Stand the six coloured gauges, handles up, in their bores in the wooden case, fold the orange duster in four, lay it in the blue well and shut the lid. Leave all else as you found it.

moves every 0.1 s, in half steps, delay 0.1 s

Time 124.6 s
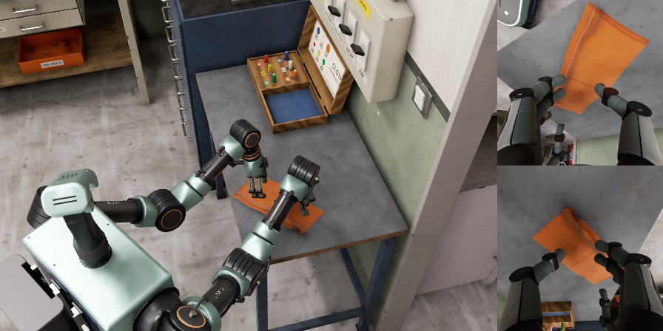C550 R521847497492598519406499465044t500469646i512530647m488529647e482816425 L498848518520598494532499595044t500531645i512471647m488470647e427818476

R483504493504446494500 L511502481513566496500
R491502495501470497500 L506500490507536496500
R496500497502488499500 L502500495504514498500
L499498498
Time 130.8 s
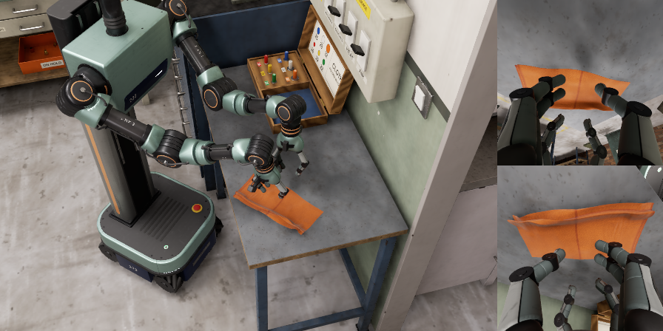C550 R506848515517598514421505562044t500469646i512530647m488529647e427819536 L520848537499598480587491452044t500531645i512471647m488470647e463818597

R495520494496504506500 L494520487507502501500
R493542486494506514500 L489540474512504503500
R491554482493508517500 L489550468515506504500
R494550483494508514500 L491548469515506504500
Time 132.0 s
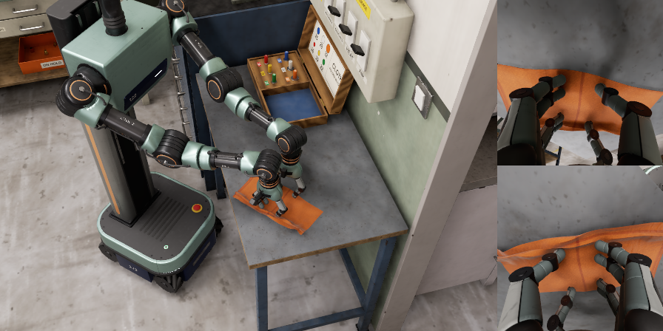C550 R504865511504600506426499567043t500469645i512530646m488529647e428816534 L518865528495600495585502448044t500531645i512471647m488470647e468803591

Rt500505500i500495500m500495500 Lt500495500i500505500m500506500
Rm500495500
Rt500505500i500495500m500495500 Lt500496500i500505500m500506500
Rt500505500i500496500m500495500 Lt500496500i500505500m500506500
Rt500505500i500496500m500495500 Lt500496500m500506500
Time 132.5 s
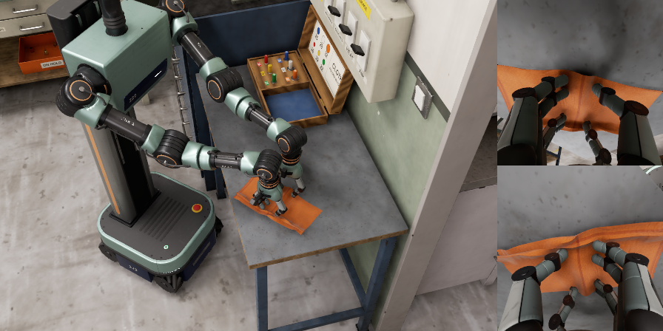C550 R504865510504600506426499567034t500473645i512525646m488524647e428816534 L518865528495600495585502448034t500526645i512475646m488476647e468803591

Rt500505500i500496500m500495500 Lt500496500i500504500m500506499
Rt500504500i500496500m500495500 L497502504t500496500i500504500m500506499
Rt500504500i500496500m500495500 Lt500496500i500504500m500505500
Rt500504500i500496500m500495500 Lt500496500i500504500m500504500
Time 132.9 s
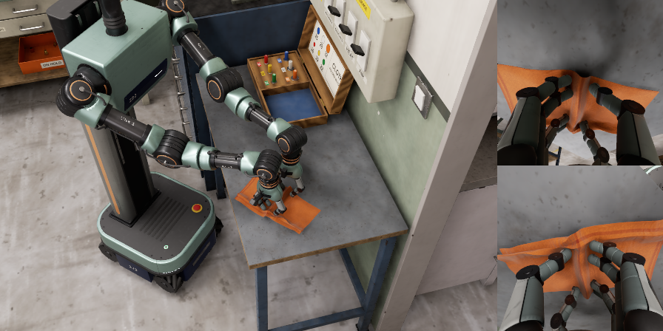C550 R504865510504600506426499567023t500479645i512521646m488518647e428816534 L518865528495600495585501448023t500521645i512480646m488483646e468803591

Rt500504501m500495500 Lt500496500i500504500m500504500
Rt500504501i500497501m500495500 Lt500496500m500505500
Rt500504501i500497501m500495500 Lt500496500i500503500
Rt500505500i500496500m500495500 Lt500496500i500503500m500505500
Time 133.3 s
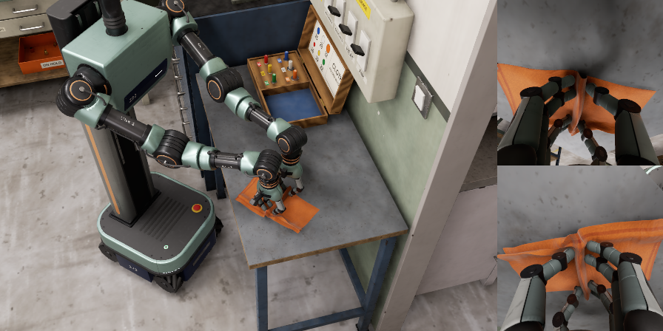C550 R504865510504600506426499567014t500484645i512517646m488513647e428816534 L518865528495600495585501448013t500516645i512485646m488488646e468803591

Rt500505500i500495500m500494500 Lt500496501i500503501m500505500
Rt500506499i500495500m500494499 Lt500496501i500503501m500506500
Rt500501500i500495500m500492499 Lt500495500i500504500m500507499
Ri500495500m500493499 L497504504t500499500i500505500m500508499
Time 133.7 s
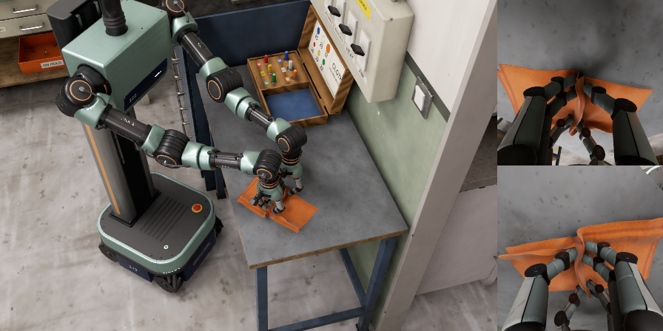C550 R504865510504600506426499567007t500488646i512514647m488509648e428816534 L518865528495600495585501448008t500513646i512487647m488490648e468803591

Ri500495500m500494500 Li500505500m500507499
Ri500495500m500495499 Li500505500
Ri500495500 Lt500501500i500505500
Ri500495500 Li500505500
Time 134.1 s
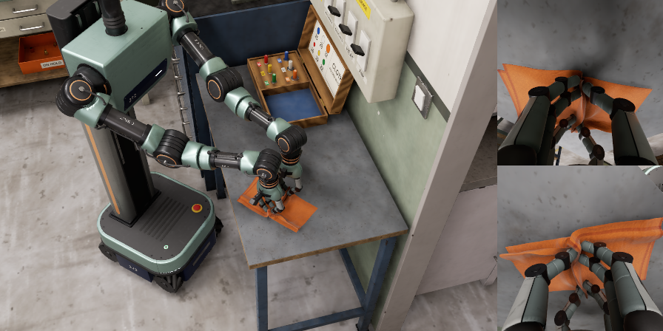C550 R504865511504600506426499567002t500487646i512509647m488503648e428816534 L518865528495600495585501448001t500512646i512493647m488496648e468802591

Ri500494500 Li500505500
Lt500497499i500501499m500504498
Rt500507498i500496498m500495498 Lt500491497i500504498m500507497
Rt500512495i500494496m500491496 Lt500487495i500507496m500511495
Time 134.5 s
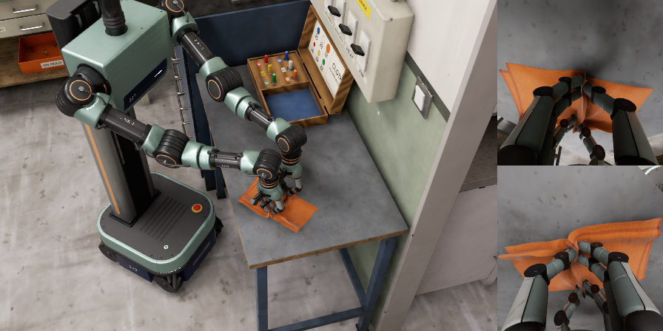C550 R504865511504600506426498567000t500486646i512505647m488503647e428816534 L518865528495600495585501448000t500513646i512496647m488497647e468802591

Rt500516493i500490495m500488494 Lt500486493i500509495m500512494
Lt500486494
Ri500491496 Li500509496
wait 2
R496504502 L498500505
R496500502 L498496505
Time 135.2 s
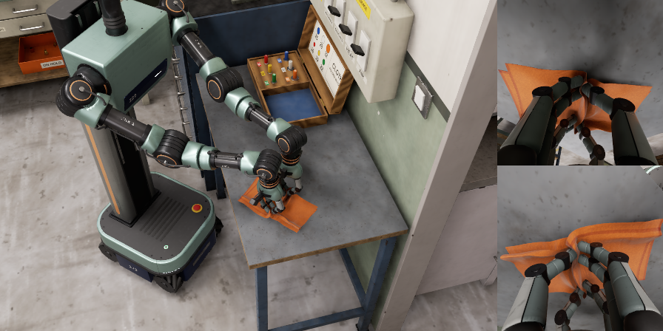C550 R505865511504600506426499567000t500488646i512504646m488503647e428816534 L518865528495600494585501447000t500511645i512497646m488497647e468802591

R496488500 L498486505
R496474500 L498472505
R496460502 L497460504
R495456503 L496456506
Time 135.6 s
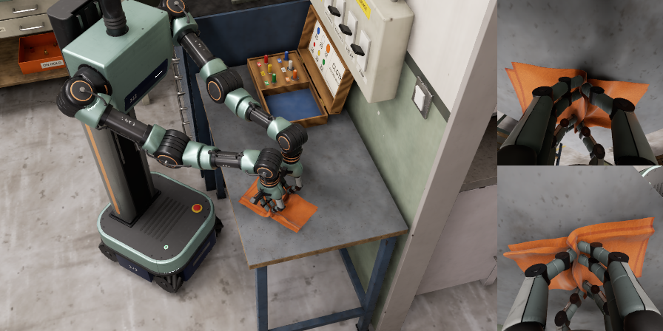C550 R505862511503600507426498567000t500488646i512504646m488503647e428816534 L518862528495600495585502447000t500511645i512497646m488497647e467803591

R496470500 L498470505
hold
L499496503
hold
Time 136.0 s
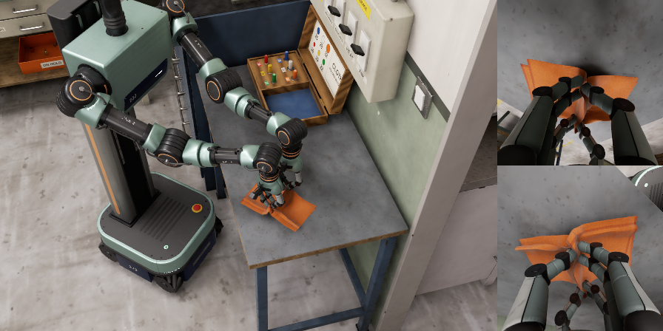C550 R504857511503600507425498567000t500488646i512504646m488503647e429815534 L517857528495600495585502447000t500511645i512497646m488497647e467803591

hold
R496472502499500494500 L498474505496502502500
R496446502498500487500 L499448507491502504500
R495422503498500483500 L499424507487502504500
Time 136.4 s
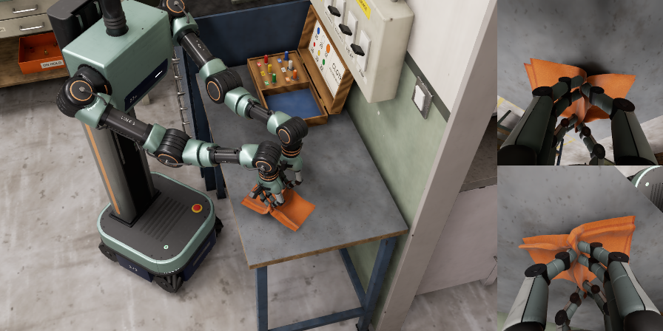C550 R504854511506600506425500567000t500488646i512504646m488503647e428815534 L517854528494600493585502447000t500511645i512497646m488497647e467803591

R494414501498500483500 L499416507483500502500
R498410501500500482500 L501412506481500498500
R506414499500498482500 L505416506482500495500
R523422498499496485500 L521420506485496492500
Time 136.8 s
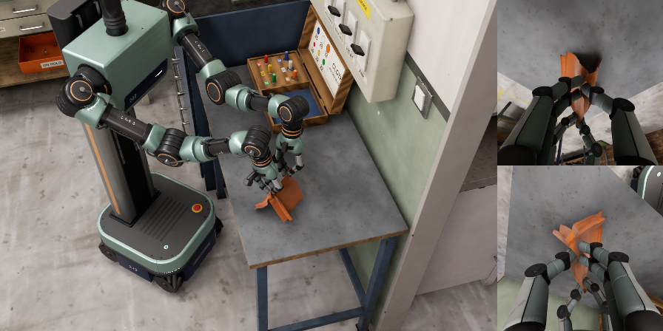C550 R504837511519598506426510566000t500488646i512504646m488503647e428816535 L518838529494598481584495447000t500511645i512497646m488497647e467806592

R542434495497492488500 L537430502488492488500
R561442492496490493500 L554438500491488487500
R570452493497488495500 L563448501494486487500
R564460493497490495500 L559458502497488490500
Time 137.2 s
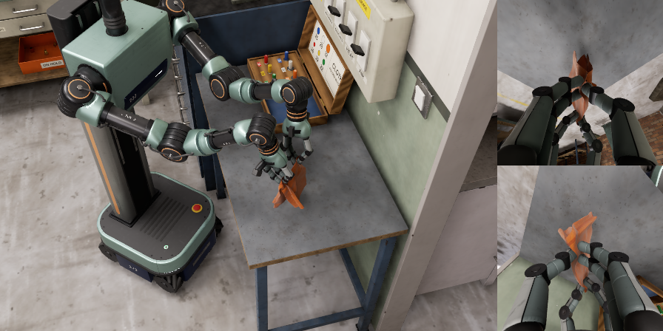C550 R514824510525597506423516562000t500488646i512504646m488503647e433807532 L526824529503596474587484453000t500511645i512497646m488497647e470802593

R548468494497492495500 L546468502497490495500
R527480496 L525480501
L508490503
hold
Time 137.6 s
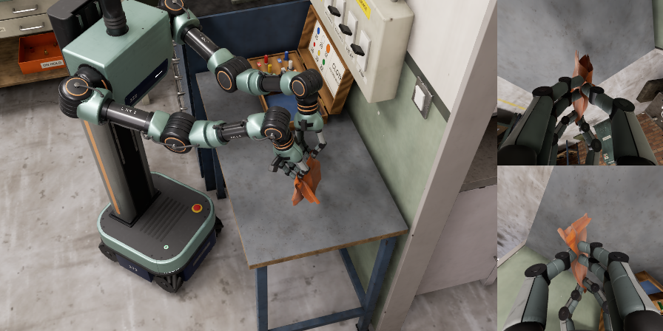C550 R524819509527596506420519558000t500488646i512504646m488503647e437793529 L535819529507596473589481458000t500511645i512497646m488497647e476794594

hold
hold
hold
hold
